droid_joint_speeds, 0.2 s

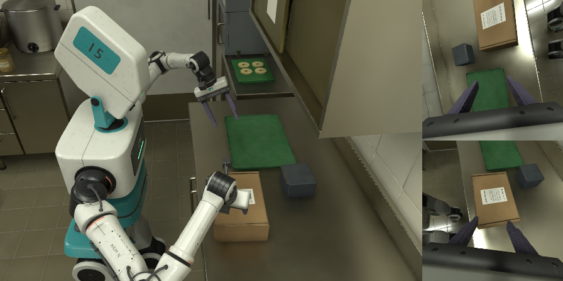R joints 72 52 -53 113 -82 86 -16, 443 -128 1041, 13 50 -86, 97 -25 0, 80. L joints 106 75 -78 124 -84 89 -38, 430 288 1089, 40 -15 -91, -92 -6 -39, 80. Torso joints 360. Base. Camera 399 -917 1916, -2 79 -61, 100 2 0

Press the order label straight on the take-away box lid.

[0.07, 0.36, 0.24, -0.19, 0.37, 0.26, -0.40, 0.38, 0.00, 0.00, 0.00, -0.01, 0.00, 0.00, -0.01, 0.38, 0.000, 0.000, 0.000, 0.00]
